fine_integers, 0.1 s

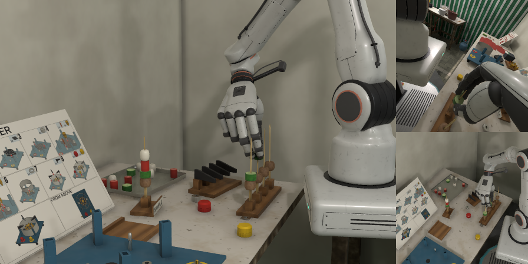R 310 -160 158, -22 6 -97, 19 98 2, 21, tips 21 43 176, 34 86 178, 9 85 177, -14 58 87, -31 57 78. Base. Camera 278 1291 522, 13 -97 -21, -99 -13 0
30984,-16016,15844,-2802,-28984,-620,2125,2084,4294,17618,3358,8646,17834,910,8451,17738,-1443,5767,8660,-3075,5693,7818,0,0,0

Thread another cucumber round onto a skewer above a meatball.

31039,-16077,12801,-2804,-29082,-523,679,2201,4657,17527,3311,8417,17763,906,8335,17700,-1468,5796,8627,-2979,5665,7899,-13,4,0
